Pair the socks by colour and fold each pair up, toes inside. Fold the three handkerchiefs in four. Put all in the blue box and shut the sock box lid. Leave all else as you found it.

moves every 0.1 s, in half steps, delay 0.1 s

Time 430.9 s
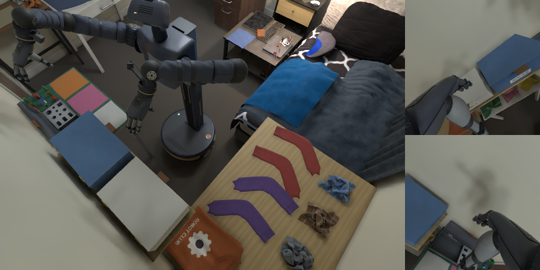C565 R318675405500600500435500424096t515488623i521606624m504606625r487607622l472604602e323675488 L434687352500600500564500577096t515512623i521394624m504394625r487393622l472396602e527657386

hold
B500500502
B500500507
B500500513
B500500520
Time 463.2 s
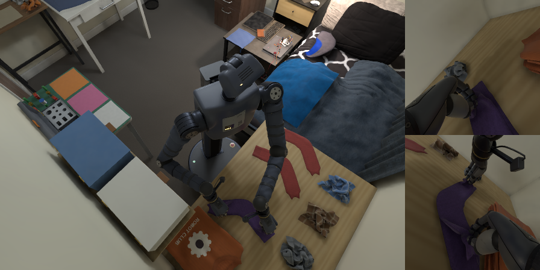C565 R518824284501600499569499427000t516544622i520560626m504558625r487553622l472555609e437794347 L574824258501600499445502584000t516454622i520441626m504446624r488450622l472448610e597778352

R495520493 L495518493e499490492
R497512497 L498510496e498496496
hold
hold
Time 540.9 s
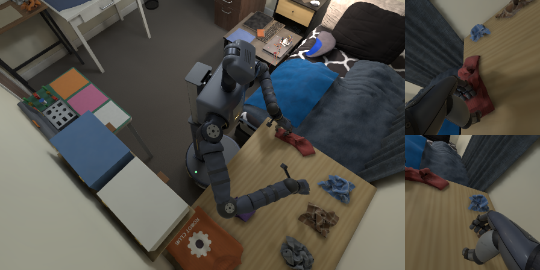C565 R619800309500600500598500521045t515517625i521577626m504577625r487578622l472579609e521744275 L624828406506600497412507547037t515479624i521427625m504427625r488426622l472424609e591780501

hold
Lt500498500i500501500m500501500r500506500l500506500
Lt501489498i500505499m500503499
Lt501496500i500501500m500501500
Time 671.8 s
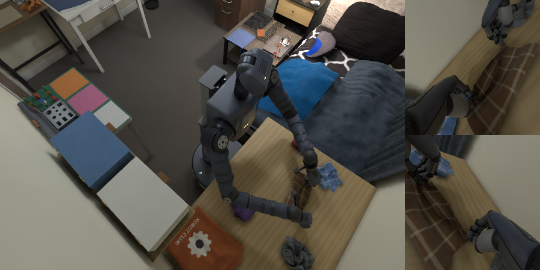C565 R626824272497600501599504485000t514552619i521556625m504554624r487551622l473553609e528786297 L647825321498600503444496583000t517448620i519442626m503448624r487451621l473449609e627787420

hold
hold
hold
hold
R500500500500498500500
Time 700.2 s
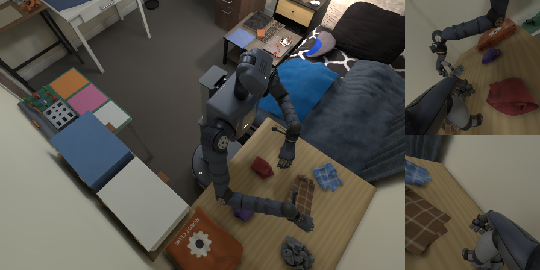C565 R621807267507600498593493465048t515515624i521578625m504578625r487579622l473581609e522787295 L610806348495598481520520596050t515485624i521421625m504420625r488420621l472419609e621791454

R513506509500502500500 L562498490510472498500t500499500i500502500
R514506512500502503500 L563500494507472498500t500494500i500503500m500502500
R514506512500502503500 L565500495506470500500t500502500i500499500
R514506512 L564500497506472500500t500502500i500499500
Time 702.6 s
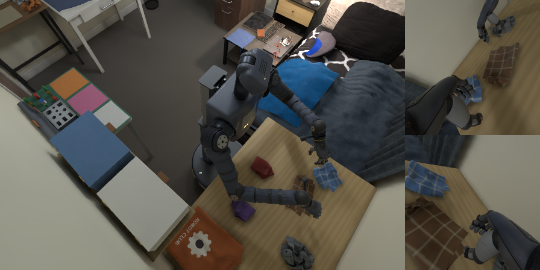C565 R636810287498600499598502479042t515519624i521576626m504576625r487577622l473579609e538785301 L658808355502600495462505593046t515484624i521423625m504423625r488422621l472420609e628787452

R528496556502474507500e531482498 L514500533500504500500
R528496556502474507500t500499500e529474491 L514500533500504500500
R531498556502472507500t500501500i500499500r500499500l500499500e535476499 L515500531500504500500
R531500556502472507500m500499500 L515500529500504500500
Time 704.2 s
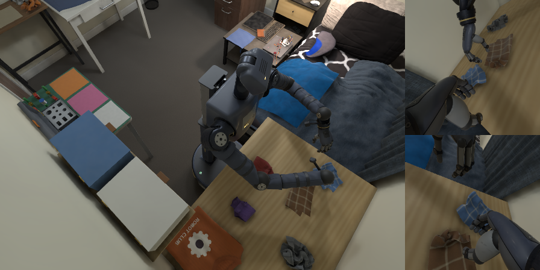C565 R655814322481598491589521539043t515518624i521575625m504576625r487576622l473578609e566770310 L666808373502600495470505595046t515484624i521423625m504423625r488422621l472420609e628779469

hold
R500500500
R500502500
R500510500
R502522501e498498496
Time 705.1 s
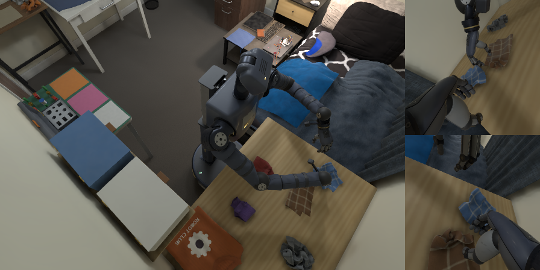C565 R655822322481598491590521539043t515518624i521575625m504576625r487576622l473578609e565770310 L666808373502600495470505595046t515484624i521423625m504423625r488422621l472420609e628779469

R500514500
hold
hold
Rt500504500i500496500m500496500r500496500l500496500
Rt500505500i500495500m500495500r500495500l500495500
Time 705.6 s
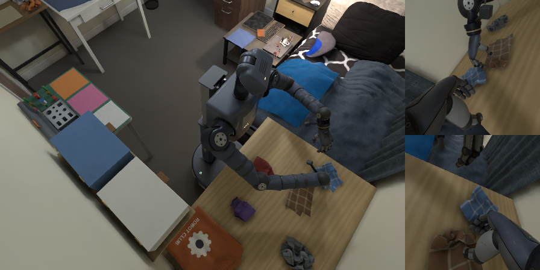C565 R656824322481598491590521539042t515518624i521575625m504575625r487576622l473578609e565771310 L666808373502600495470505595046t515484624i521423625m504423625r488422621l472420609e628779469

Rt500505500i500495500m500495500r500495500l500495500
Ri500498500m500499500r500497500
Rt501513497i500493498m500497499
Rt500504499i500497499m500499499
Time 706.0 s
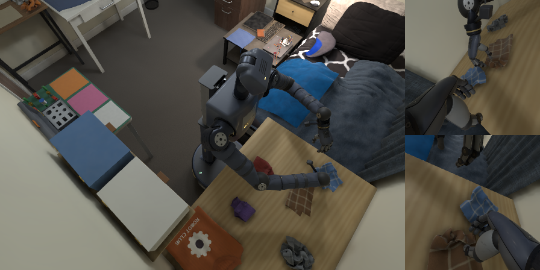C565 R656824322481598491590521539028t515526624i521568625m504570625r487570622l472572609e565771310 L666808373502600495470505595046t515484624i521423625m504423625r488422621l472420609e628779469

Rt500509498i500494499m500496499r500494500l500494500
Rt499499501i500499501m500497501r500495500l500495500
Ri500499501m500497501r500495500l500495500
Rt500498502i500499501m500496501r500498500
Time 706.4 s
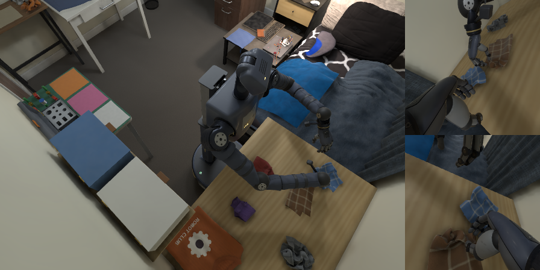C565 R656824322481598491590521539020t515531623i521564625m504567625r487565622l472567609e565771310 L666808373502600495470505595046t515484624i521423625m504423625r488422621l472420609e628779469

Rt501508498i500496499m500498499
Rt500501500i500499500m500498500
Rt500506498i500496499m500498499r500495500l500495500
Rt499498502i500499501m500498501r500497500l500497500
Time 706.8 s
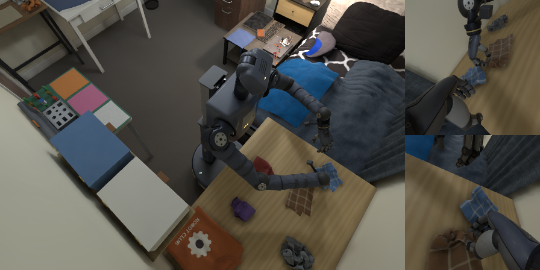C565 R656824322481598491590521539015t516533623i521562625m504564625r487564622l472565609e565771310 L666808373502600495470505595046t515484624i521423625m504423625r488422621l472420609e628779469

Rt500501501i500497500m500496500r500495500l500495500
Rt500501501i500497500m500496500r500495500l500495500
Rt500504500i500495500m500495500r500495500l500495500
Rt500504500m500496500r500495500l500495500
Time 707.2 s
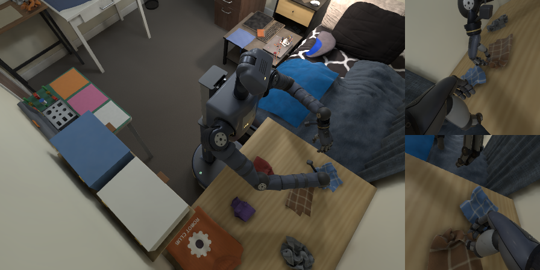C565 R656824322481598491590521539009t515535624i521558625m504559625r487557622l472559609e565771310 L666808373502600495470505595046t515484624i521423625m504423625r488422621l472420609e628779469

Rt500504500i500496500m500495500r500495500l500495500
Rt500504500i500495500m500495500r500494500l501495500
Rt500504500i500495500m500495500r500494500l501494500
Rt500505500i500495500m500495500
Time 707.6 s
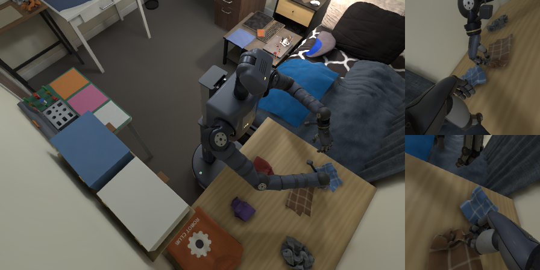C565 R656824322481598491590521539000t515538625i521553626m504553626r487549622l472552609e565771310 L666808373502600495470505595046t515484624i521423625m504423625r488422621l472420609e628779469

Rt500507500i500494499m500494500
Rt500508499i500494498
Rt501517494i499490496m500495497
Rt503531487i498484493m501490495
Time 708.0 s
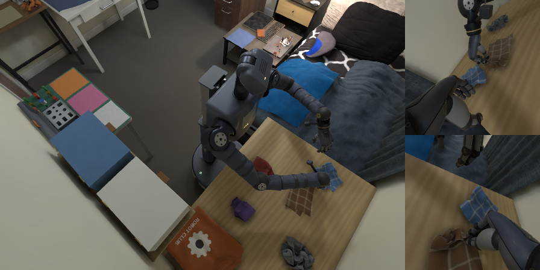C565 R656824322481598491590521539000t514539626i522548625m504550626r487547622l473549609e565771310 L666808373502600495470505595046t515484624i521423625m504423625r488422621l472420609e628779469

Rt506542480i497481490m501487493
hold
hold
hold
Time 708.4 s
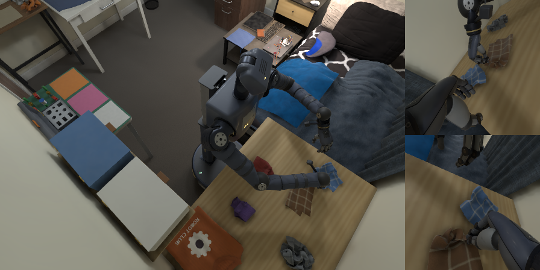C565 R656824322481598491590521539000t514542625i521548625m506550627r487547622l473549609e565771310 L666808373502600495470505595046t515484624i521423625m504423625r488422621l472420609e628779469

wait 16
R499486502503500497500
R499472502502502494500
R497462497504504493500
R495456496504506493500
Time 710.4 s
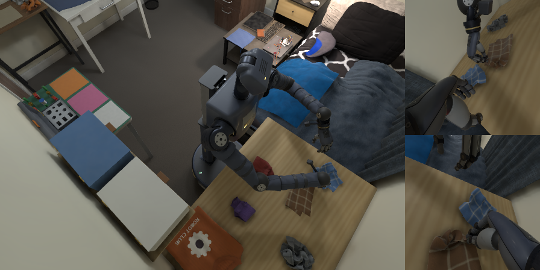C565 R656821322483598492590519539000t514542625i521548625m506550627r487547622l473549609e564771309 L666808373502600495470505595046t515484624i521423625m504423625r488422621l472420609e628779469

R494450498503506490500
R494446498505508488500
R491442498505510488500
R488438495505514488500
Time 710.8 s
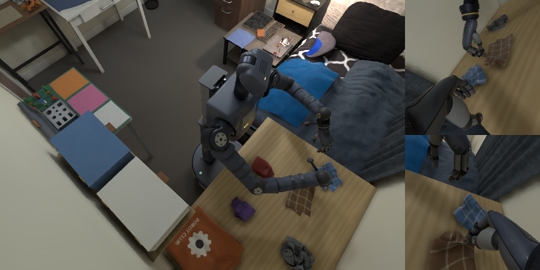C565 R655810322490599496593510535000t514542625i521548625m506550627r487547622l473549609e560772304 L666808373502600495470505595046t515484624i521423625m504423625r488422621l472420609e628779469

R482436493503518487500
R475436492503518487500
R471434491503520487500
R469434490502520486500
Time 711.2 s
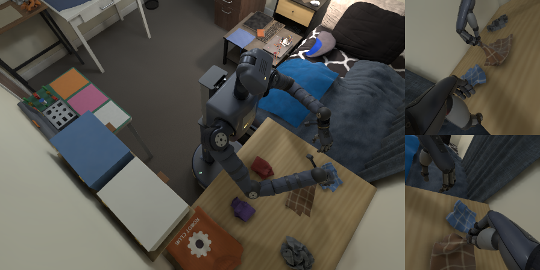C565 R651795320502600500598499521000t514542625i521548625m506550627r487547622l473549609e553774299 L666808373502600495470505595046t515484624i521423625m504423625r488422621l472420609e628779469

R468432488502520486500
R467434490503520487500
R471434491503520487500
R474434493500518487500
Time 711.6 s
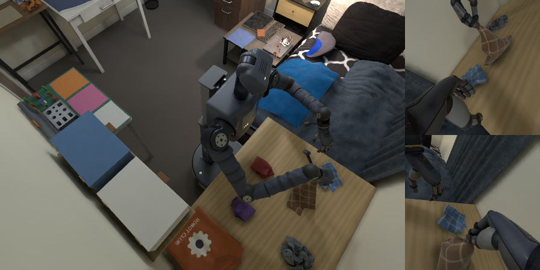C565 R645781318511599500599489507000t514542625i521548625m506550627r487547622l473549609e548775296 L666808373502600495470505595046t515484624i521423625m504423625r488422621l472420609e628779469

R474436493499516489500
R474440496499516489500
R477444496499516489500
R478448495498514490500
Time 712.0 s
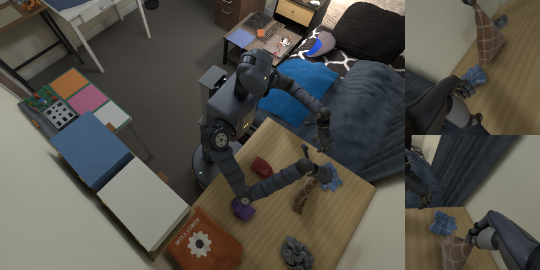C565 R639767317521598498598479494000t514542625i521548625m506550627r487547622l473549609e547774294 L666808373502600495470505595046t515484624i521423625m504423625r488422621l472420609e628779469

R480452496499512492500
R483458498499510492500e503486490
R486464498498510493500
R487472500500508494500
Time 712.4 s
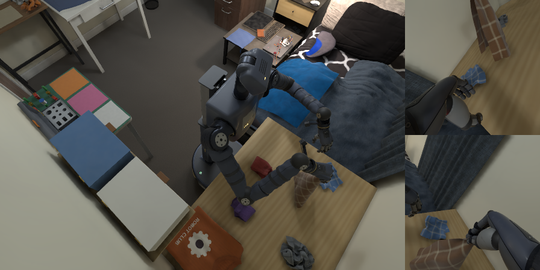C565 R635757316528596495595471485000t514542625i521548625m506550627r487547622l473549609e547772292 L666808373502600495470505595046t515484624i521423625m504423625r488422621l472420609e628779469

R492484501
hold
hold
hold
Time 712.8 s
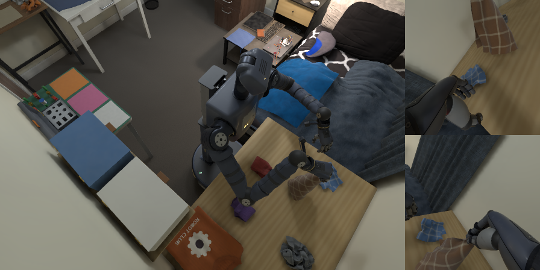C565 R633753316531595494593469482000t514542625i521548625m506550627r487547622l473549609e548771291 L666808373502600495470505595046t515484624i521423625m504423625r488422621l472420609e628779469

hold
hold
hold
hold
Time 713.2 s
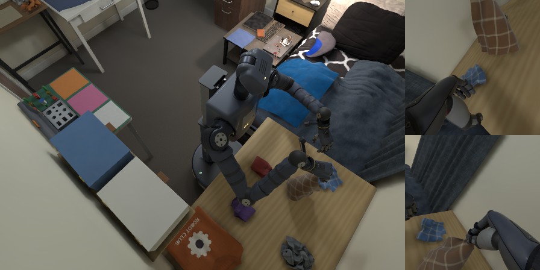C565 R634753316530595494593469482000t514542625i521548625m506550627r487547622l473549609e548771291 L666808373502600495470505595046t515484624i521423625m504423625r488422621l472420609e628779469

hold
hold
hold
hold
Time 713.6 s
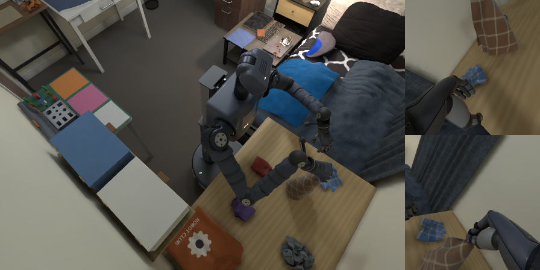C565 R634753316530595494593469482000t514542625i521548625m506550627r487547622l473549609e548771291 L666808373502600495470505595046t515484624i521423625m504423625r488422621l472420609e628779469

hold
hold
hold
hold
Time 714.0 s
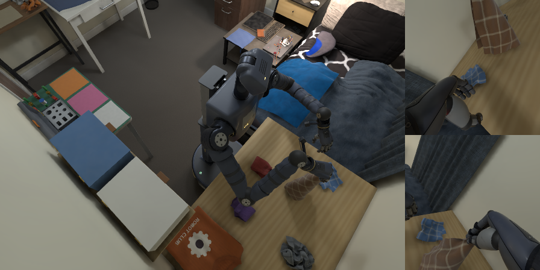C565 R634753316530595494593469482000t514542625i521548625m506550627r487547622l473549609e548771291 L666808373502600495470505595046t515484624i521423625m504423625r488422621l472420609e628779469

hold
hold
hold
hold
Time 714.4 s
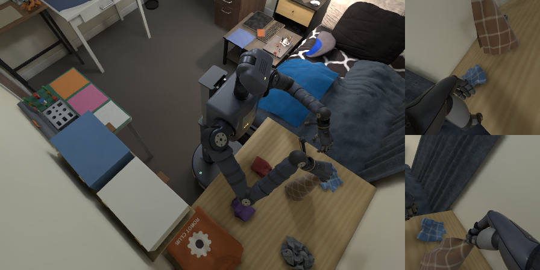C565 R634753316530595494593469482000t514542625i521548625m506550627r487547622l473549609e548771291 L666808373502600495470505595046t515484624i521423625m504423625r488422621l472420609e628779469

hold
hold
hold
hold
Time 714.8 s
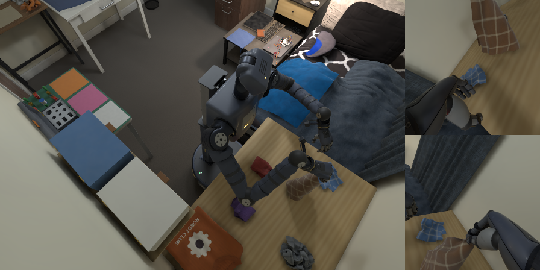C565 R634753316530595494593469482000t514542625i521548625m506550627r487547622l473549609e548771291 L666808373502600495470505595046t515484624i521423625m504423625r488422621l472420609e628779469

hold
hold
hold
hold
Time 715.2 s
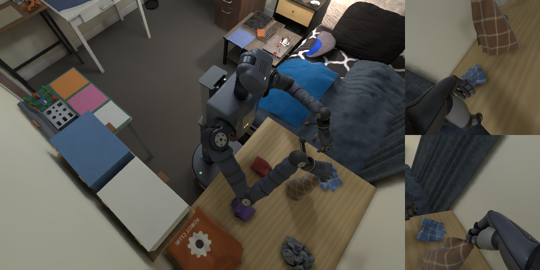C565 R634753316530595494593469482000t514542625i521548625m506550627r487547622l473549609e548771291 L666808373502600495470505595046t515484624i521423625m504423625r488422621l472420609e628779469

hold
hold
hold
hold
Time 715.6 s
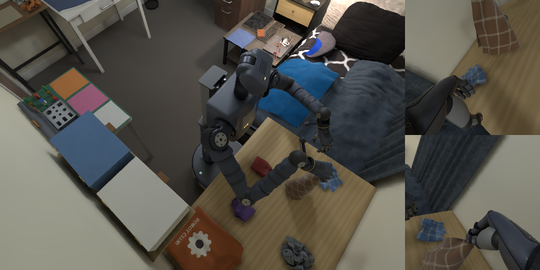C565 R634753316530595494593469482000t514542625i521548625m506550627r487547622l473549609e548771291 L666808373502600495470505595046t515484624i521423625m504423625r488422621l472420609e628779469

hold
hold
hold
hold
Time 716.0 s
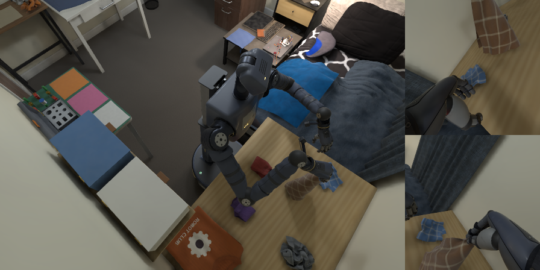C565 R634753316530595494593469482000t514542625i521548625m506550627r487547622l473549609e548771291 L666808373502600495470505595046t515484624i521423625m504423625r488422621l472420609e628779469

hold
hold
hold
hold
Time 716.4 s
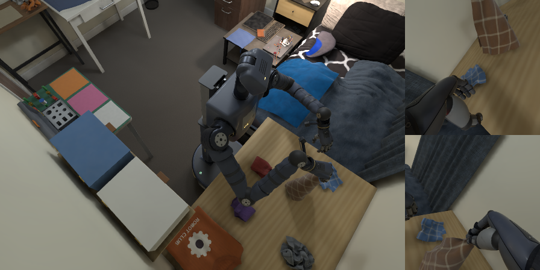C565 R634753316530595494593469482000t514542625i521548625m506550627r487547622l473549609e548771291 L666808373502600495470505595046t515484624i521423625m504423625r488422621l472420609e628779469

hold
hold
hold
hold
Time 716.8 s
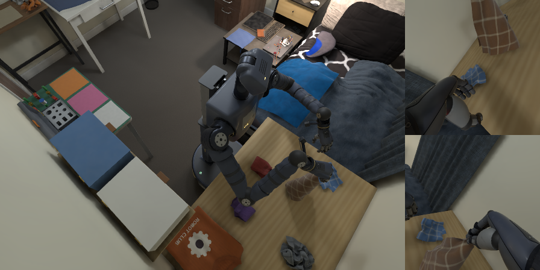C565 R634753316530595494593469482000t514542625i521548625m506550627r487547622l473549609e548771291 L666808373502600495470505595046t515484624i521423625m504423625r488422621l472420609e628779469

hold
hold
hold
hold
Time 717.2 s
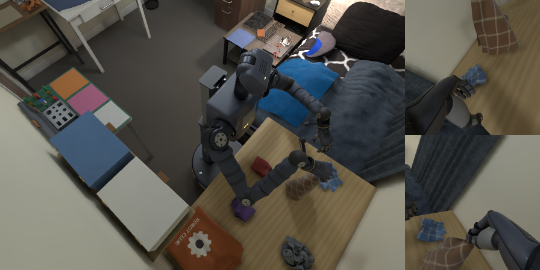C565 R634753316530595494593469482000t514542625i521548625m506550627r487547622l473549609e548771291 L666808373502600495470505595046t515484624i521423625m504423625r488422621l472420609e628779469

hold
hold
hold
hold
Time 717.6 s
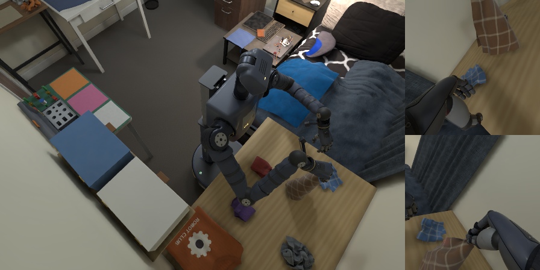C565 R634753316530595494593469482000t514542625i521548625m506550627r487547622l473549609e548771291 L666808373502600495470505595046t515484624i521423625m504423625r488422621l472420609e628779469

hold
hold
hold
hold
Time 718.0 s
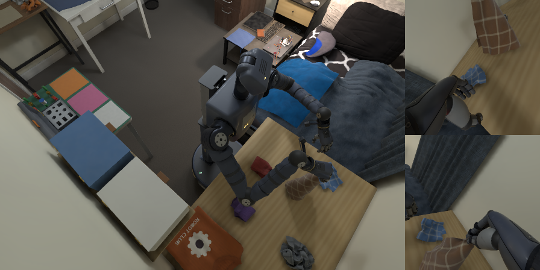C565 R634753316530595494593469482000t514542625i521548625m506550627r487547622l473549609e548771291 L666808373502600495470505595046t515484624i521423625m504423625r488422621l472420609e628779469

hold
hold
R503498500
R513496498498500499500e504488493
R531494495497498497500e504470480
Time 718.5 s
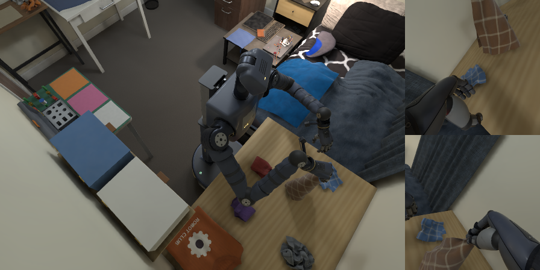C565 R634753316531595494593469482000t514542625i521548625m506550627r487547622l473549609e548770291 L666808373502600495470505595046t515484624i521423625m504423625r488422621l472420609e628779469

R552490489497496495500e506452468
R568486476497498492500e507434461
R575482459498502490500e504420456
R572476441498504487500e498412456
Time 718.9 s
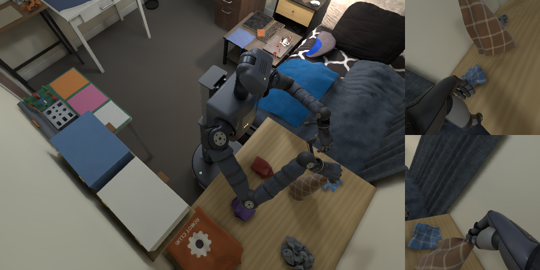C565 R644751313534594492593466484000t514542625i521548625m506550627r487547622l473549609e550760285 L666808373502600495470505595046t515484624i521423625m504423625r488422621l472420609e628779469

R565470424498506487500e493412459
R553466417500508487500e487418465
R538466419502510486500e484432473
R525470434500508487500e484452481
